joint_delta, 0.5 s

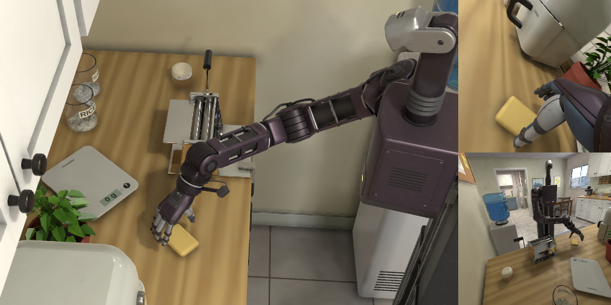R joints 46 10 -57 78 48 -61 -10, 522 87 56, 0 0 -100, 51 86 0, 81, tips 13 -8 104, 18 86 105, 3 88 105, -11 88 102, -23 86 87. Torso joints 827. Camera 172 954 1335, 17 -66 -73, -96 -27 2

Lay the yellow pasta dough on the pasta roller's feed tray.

R478492494455494546474491t500505501i500497500m500494500r500495500l500496502
